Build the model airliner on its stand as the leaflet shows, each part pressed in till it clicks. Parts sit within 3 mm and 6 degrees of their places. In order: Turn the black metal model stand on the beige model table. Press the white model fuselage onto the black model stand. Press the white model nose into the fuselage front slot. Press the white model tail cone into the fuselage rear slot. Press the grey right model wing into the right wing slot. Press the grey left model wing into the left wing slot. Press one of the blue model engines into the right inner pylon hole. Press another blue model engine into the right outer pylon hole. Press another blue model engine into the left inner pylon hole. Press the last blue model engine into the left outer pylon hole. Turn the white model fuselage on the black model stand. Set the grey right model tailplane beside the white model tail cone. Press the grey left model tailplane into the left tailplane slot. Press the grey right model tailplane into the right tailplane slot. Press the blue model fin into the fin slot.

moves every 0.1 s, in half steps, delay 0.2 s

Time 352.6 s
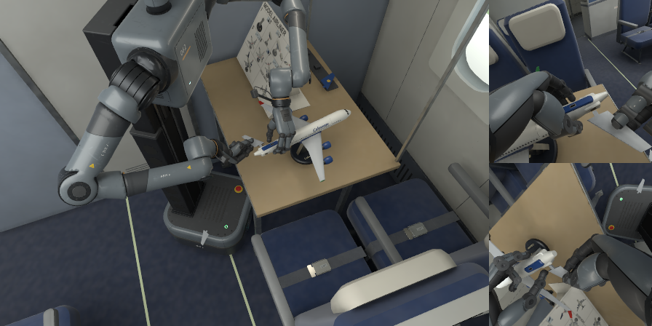C557 R487739418577507563500599489000t517539624i524554624m506553625r486543556e378683351 L509737416470594484453500588037t517480624i526428624m506427625r487460566e522664529

Lt500496500i500504500
Lt500496500i500499500
Lt500496500
Lt500497499i500503499m500501500
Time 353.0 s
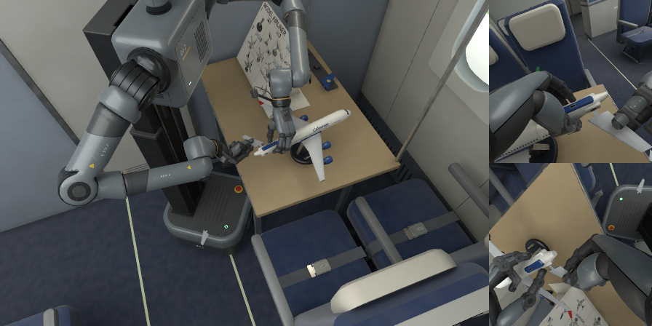C557 R487739419577507563500599489000t517539624i524554624m506553625r486543556e378683351 L509737416470594484453500588032t517475624i526428625m506426624r487460566e522664529

Lt501491498i499508499m500505499r500500498
Lt501484496i499512498m500509498r500500497
Lt501483495m500510497
R500500500499500498500 Lt501482495i499511497r500500497
R500500500499500496500 L501500502r500500497
R501500497497500497500 Lt502482495i499511497
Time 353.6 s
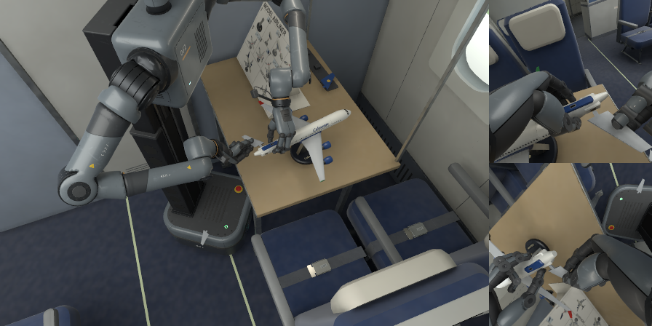C557 R487739418577507563500599489000t517539624i524554624m506553625r486543556e378683351 L509737416470594484453500588029t517474623i526430625m506428624r487460564e522664529

R502500493 Lr500500497
R505500492
R507500489
R505500490t502520492i499491496 Lr500499498
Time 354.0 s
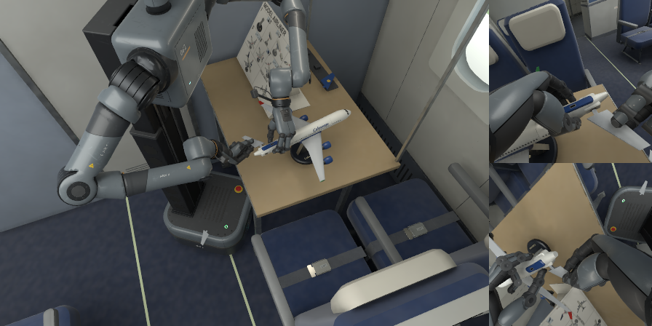C557 R488739417577506563502599487000t517539624i524554624m506553625r486543556e378683351 L509737416470594484453500588029t517474623i526430624m506428624r487460560e522664529

R504500494
hold
Lr500499498
hold
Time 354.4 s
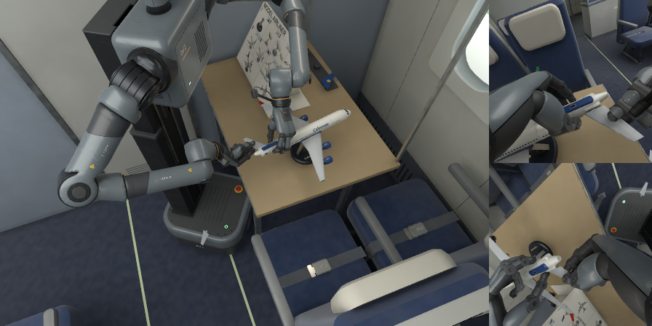C557 R489739416577506563502599487000t517539624i524554624m506553626r486543556e379682349 L509737416470594484453500588029t517474623i526430624m506428624r487459558e522664529

Rt503524489i499488495m500489494 Lt502477493i499514497m500511497r500499499
Rt506538478i498481490m500482488r500500501 Lt505462483i498522493m500519493r500500501
Rt508546469i498475486m500477484 Lt507453475i498527490m500524490
R505500496 L497500503i498527490r500499500
R508500493t509546469m500476485 L494500507t507453474i498528489m500525489
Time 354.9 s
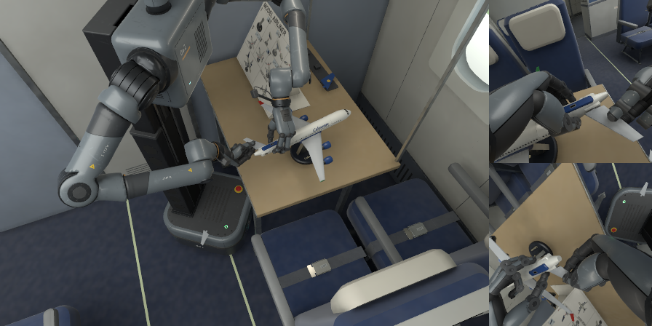C557 R489739416577506563502599487000t517540623i524554624m506553625r486543557e379682350 L509737416470594484453500588027t517473623i526431625m506428624r487458557e522664529

R510500492i498475486r500500499 L490502508t507454475
R514498491m500476484 L488502509i498529489
R516498490 L487502511
R518498491499502498500 L485502512
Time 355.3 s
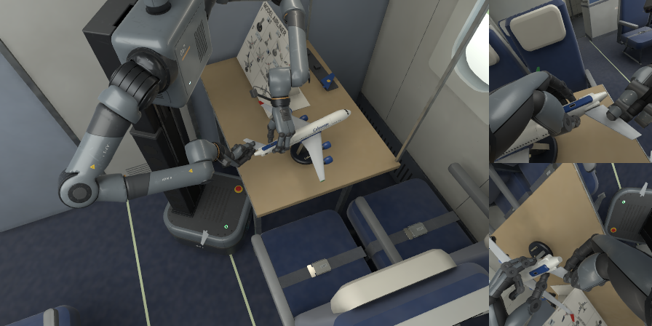C557 R489739415577507564502599488000t515541623i524554624m506553625r486543557e380682348 L508736417471594483452501588026t517471622i526429625m506427625r486457557e521664530

R518498491t510547468i498477487m500475483 L483502511
R518498491 L483504511
hold
hold
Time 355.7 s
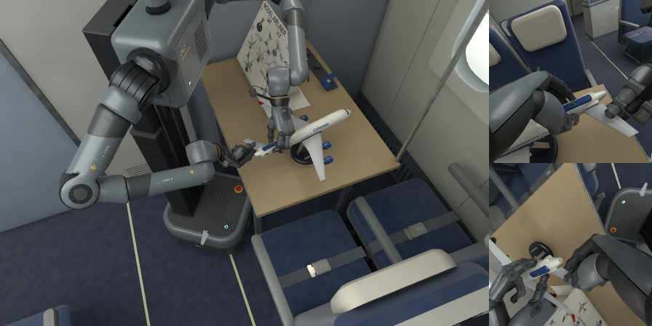C557 R490739414577507564501599488000t513540623i524554624m506553625r486543556e380682348 L508736417471594483452501588025t517466621i526427625m506423626r486457557e521664530

R510498498 L489504504
R503498503 L494504500
R498498507 L499504498
R495498508 L504504494
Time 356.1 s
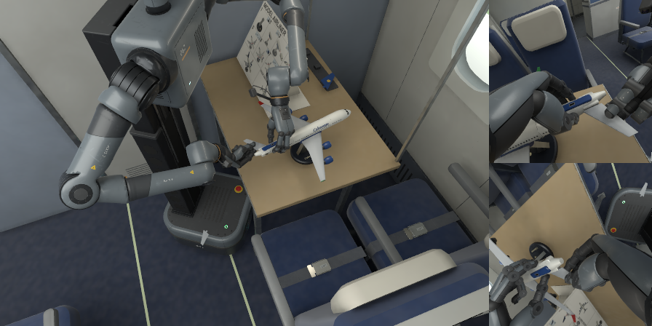C557 R490739414577507563502599488000t513541623i524554624m506553625r486543556e380682349 L508736417471594483452500588025t517466622i526427625m506424626r486457557e521664530

R495498508 L504504494t506459476i497530490
R494498507 L504506494i498528490m500526489
L504506494
hold
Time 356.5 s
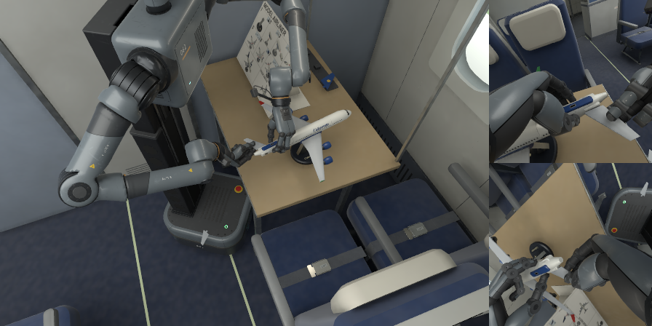C557 R489739415578506563502599487000t514541623i524554624m506553625r486543556e379683350 L509736417469594484453499588025t517470622i526431625m506427625r486457557e522664529

hold
Rt505526488i499487494m500486492 Lt503475491i499513497m500513496
Rt501500500i500499500m500499500 Lt500499500i500500501m500501500
Rt500499500i500501500m500501500 Lt500501500i500499500m500499500
Rt499498500i500501500m500501500 Lt500501500i500498500m500498500
Rt499499499i500501499m500501499 Lt500500499i500497499m500497499
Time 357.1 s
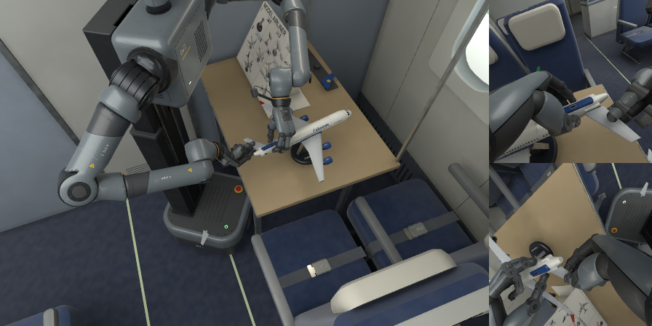C557 R489739416578506563502599487000t515539623i524556625m506555626r486543556e378682350 L509736416469594484453499588029t517474623i526430625m506427626r486457557e522664529

Rt499498499i500502499m500502499 Lt500500499i500497500m500497500
Rt501491500i501509500m500509499r500499504 Lt499508500i501492500m500492500r500502504
Ri501511500m500510498r500499505 Lt499513501i501491500m500492500r500502506
Rt502494501i501507501m500506499r500499505 Lt499514501i501494500m500495500r500502507
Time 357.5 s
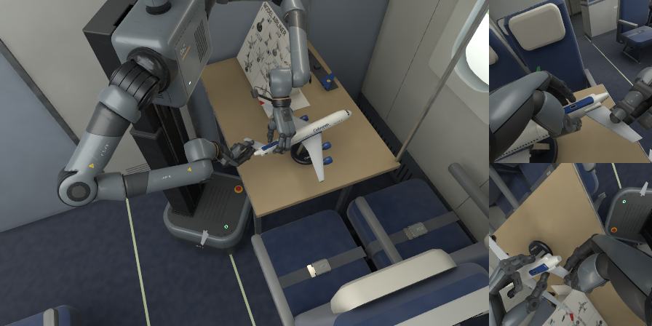C557 R488739416577506563502599487006t514536623i525559624m506558625r486542557e378682350 L509737416470594484453499588036t517477622i526426625m506423625r486457557e522664528

Ri500500501m500501500r500499506 Lt500507501m500500499r500501505
Rr500499505 Lt500501500r500501504
Rt501500500i500497500r500499504 Lt500497500
R491500493 L501490502m500501500r500500502
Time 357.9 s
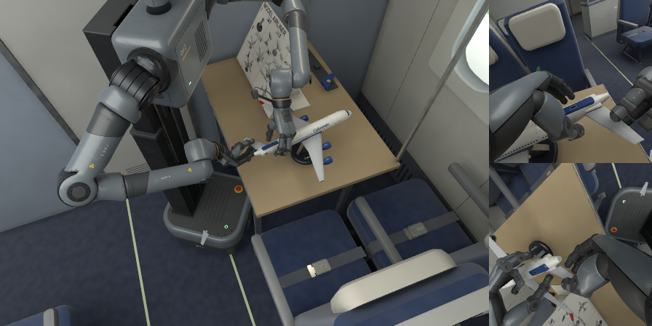C557 R488739416577506563502599487018t516530624i525565625m506564625r487541564e378682350 L509737416470594484453500588053t517489624i527420625m506419625r487460565e522664528

R473500480r500500501 L503474503
R458500473 L508458504
R448498470 L508452504
R450496474 L508450504
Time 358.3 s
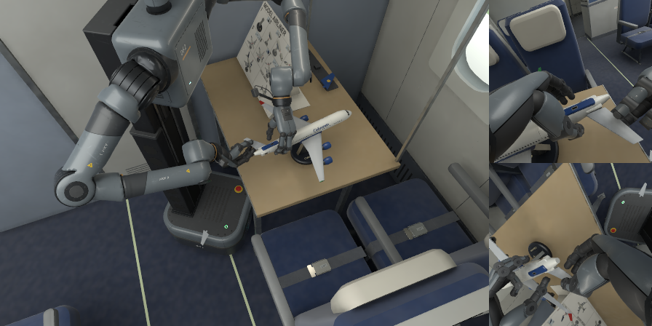C557 R484739412577506563502599487017t517530624i525564625m506564625r487540566e378674346 L510732416470594484453500588050t517487624i527420625m506420624r487460567e522661530

R456496478 L508450504
R469498486 L508454504
R485498495 L506462504
L505474502
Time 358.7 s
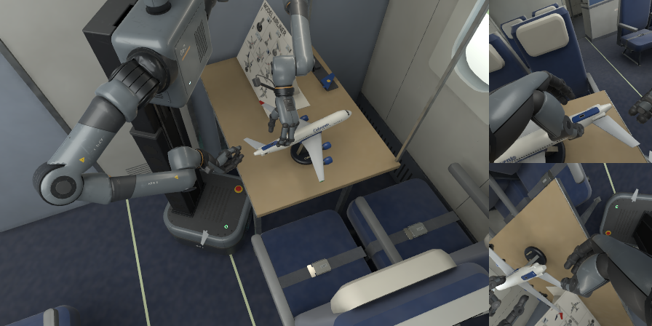C557 R475738408577506563502599487017t517530624i525564625m506564625r487540566e380659339 L511722417470594484453500588050t517487624i527420625m506420624r487460567e522656532

hold
L500498500
hold
hold
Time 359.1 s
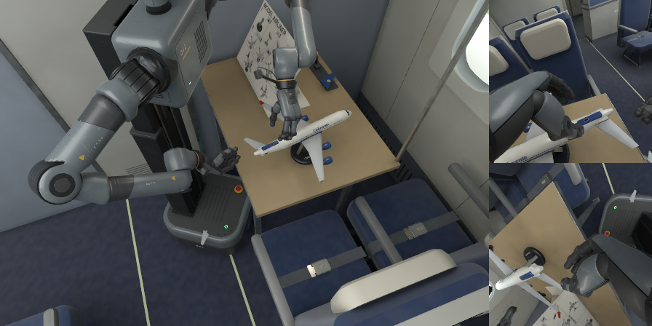C557 R474738407577506563503599487017t517530624i525564625m506564625r487540566e380659339 L512718418470594484453500588050t517487624i527420625m506420624r487460567e522654533

hold
hold
R499500498
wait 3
Rt500498500i500502500m500499499
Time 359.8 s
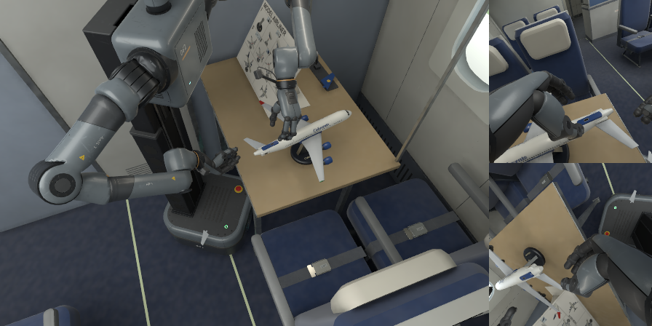C557 R474738407577506563502599487017t517530624i525564625m506564625r487540566e381658339 L512718417470594484453500588050t517487624i527420625m506420624r487460567e522654533

Rt500490502i501512503m500492494
Rt500475502i503527502m500482477
Rt500464499i503535499m500483463
Rt500466496i503530496m500490461
Rt500478496m500496476
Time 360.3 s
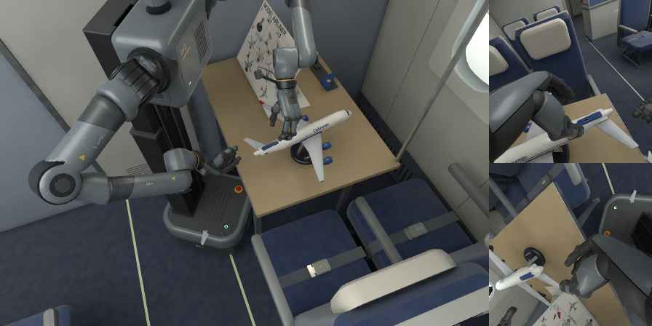C557 R474738407577506563503599487034t517515626i527582628m506550610r487540566e381658339 L512718418470594484453500588050t517487624i527420625m506420624r487460567e522654533

hold
Rm500499494
hold
Rm500501497
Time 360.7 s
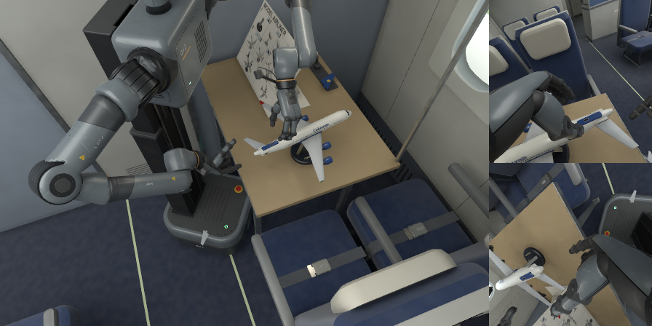C557 R474738407577506563503599487070t517487622i529605624m506543578r487540566e381658339 L512718417470594484453500588050t517487624i527420625m506420624r487460567e522654533

R495512498500504506500t500512502i499490502 L501494491501494504500
R487530494502508518500t500517501i498484501 L501484474502484510500
R478552491504512528500t500517497i498485499 L502470454504472518500
R467572486504514535500t500512492i499489494 L503460437505462526500
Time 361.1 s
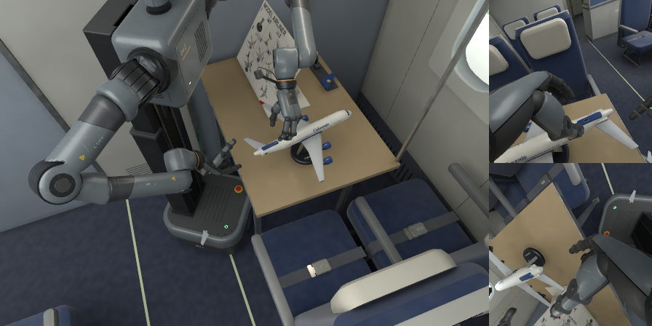C557 R473741407578511561496599488057t517496623i528597625m506544575r487540566e378660341 L512716415467593483448498586050t517487624i527420625m506420624r487460567e523654531

R460588483504518541500t500512485i499489487e479542529 L501454427506454528500
R458594484506518545500t500511487i499489486e485546529 L500450423504452528500
R456594484506518545500t500511492i499490490 L498448426503450526500
R453594487504516545500t501504500i500499500 L495450429501448527500
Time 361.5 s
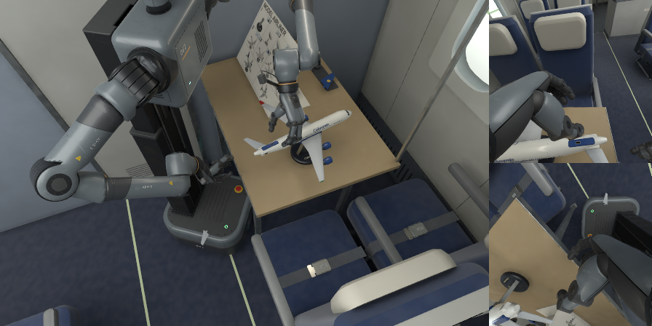C557 R465759403580531552467594494031t517514611i527579613m506544575r487540566e373669347 L512707400456586474426482565050t517487624i527420625m506420624r487460567e527653517

R449594489503518548500t501512497i499489495m500500498r500500498 L492448433501446525500
R448592491502518551500t500503499i499496499m500500499r500500501 L489450434500446523500
R447590494502518551500t500508496i499490494m500500498r500500499 L487450435497448522500e499470428
R443590495500518551500t500496500i500502501m500500501r500500501 L485452437497446520500e493472430
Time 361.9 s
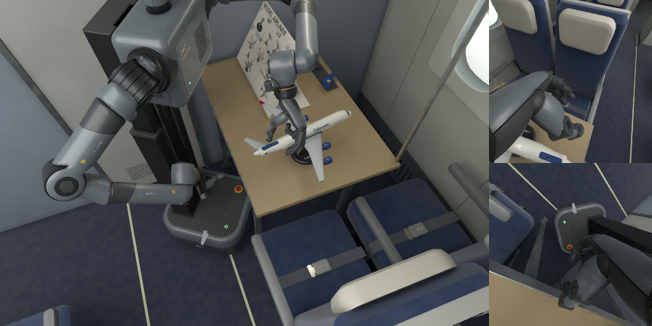C557 R455778400572553544440580502019t518523608i526571609m506544574r487541566e373680353 L511697387453578459413467537050t517487624i527420625m506420624r487460567e528649501

R442588498500520551500t501501500i500495499m500499500 L483454442496446518500e489476429
R441586502500522551500t500496501i500504502m500500501 L481454447494446519500
R440590505498524552500m500500501 L478458453492446518500
R443588506497524550500 L477456455489446517500
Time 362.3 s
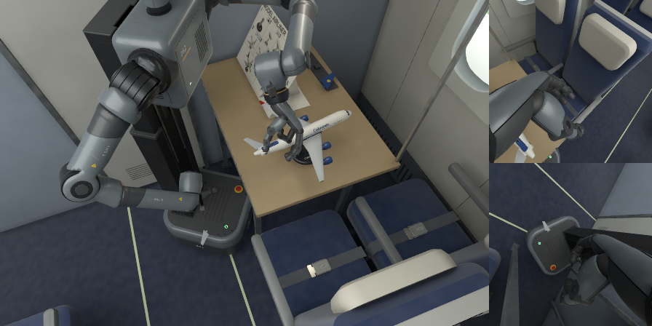C557 R442798399554577535416552513016t518523607i526568608m506544574r487540566e378692359 L508686373462571440411454503050t517487624i527420625m506420624r487460567e526644485

R444590505498526548500 L477462460488448515500
R448594502501530544500 L475468467490450512500
R451592501503528542500 L478472474491458510500
R452584498501524538500 L483480483492470507500
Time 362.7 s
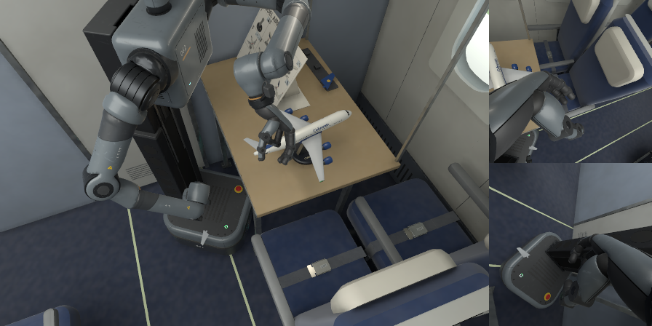C557 R427821400526593525407516534020t517521607i526571609m506544575r487540566e387705367 L503676362484561423424442470050t517487624i527420625m506420624r487460567e522639472

R458570496501518532500 L490488491495482504500
R469552496501512525500e560530536
R482532498500508517500
R492514501
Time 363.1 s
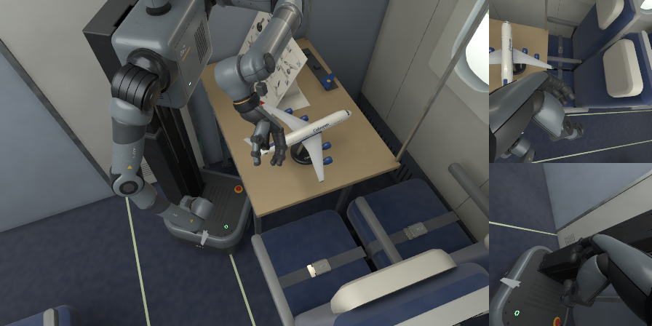C557 R419836399508597525411496546020t517521607i526572609m506544575r487540566e400714375 L501673359494558419431439461050t517487624i527420625m506420624r487460567e519637467

hold
R499500498
hold
hold
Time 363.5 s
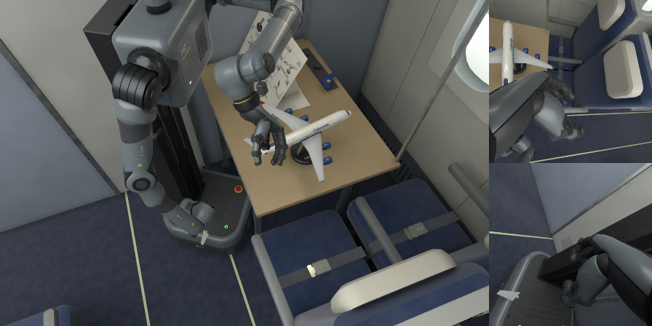C557 R417838400504597524413491548020t517521607i526572609m506544575r487540566e403716377 L501673359494558419431439461050t517487624i527420625m506420624r487460567e519637467

L500480500
L500462500
L500456500
L500464500
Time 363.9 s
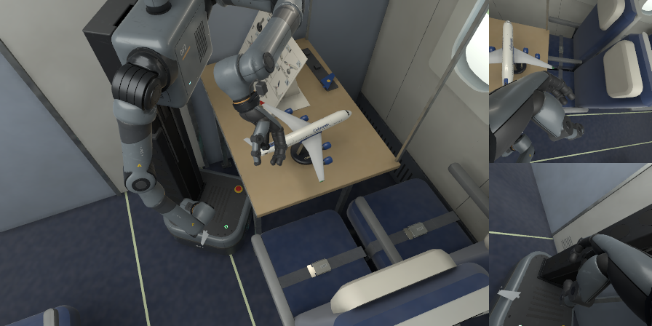C557 R417838399504597524413491548020t517521607i526572609m506544575r487540566e403716377 L501669359494558419431439461050t517487624i527420625m506420624r487460567e519635467

L500478500
hold
hold
hold
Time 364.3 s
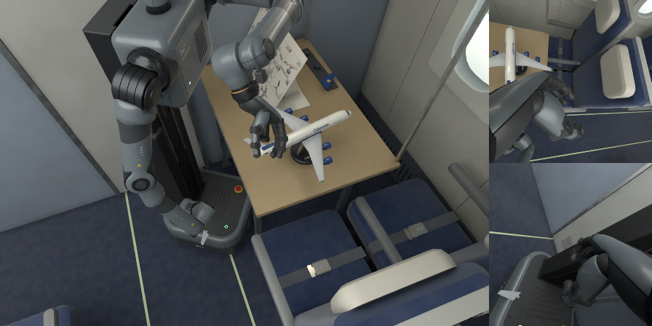C557 R417838399504597524413491548020t517521607i526572609m506544575r487540566e403716377 L501664359494558419431439461050t517487624i527420625m506420624r487460567e518633467

hold
R500504500 L500504500e500508500
R500512500 L500510500e499516498
R500518500e501518502 L500518500e500524500
R500526500e503524501 L500526500e500528500
